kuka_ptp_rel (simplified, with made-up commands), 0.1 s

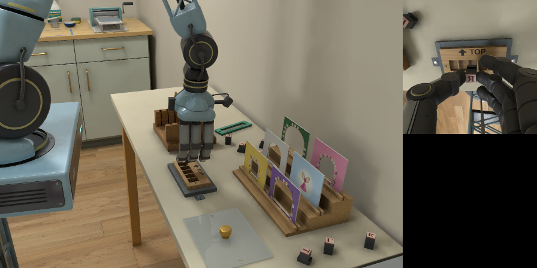R joints -38 23 -18 137 28 26 84, 443 180 890, -7 7 -100, 3 -100 -7, 13, tips 0 -17 177, 30 24 178, 0 19 180, -30 24 178. Torso joints 493. Camera 274 -733 1378, 19 88 -43, 98 -21 1

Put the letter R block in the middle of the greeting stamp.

PTP_REL {A1 0.57, A2 0.21, A3 0.36, A4 0.21, A5 0.38, A6 -0.43, A7 -0.65}
GRIP(0.4)
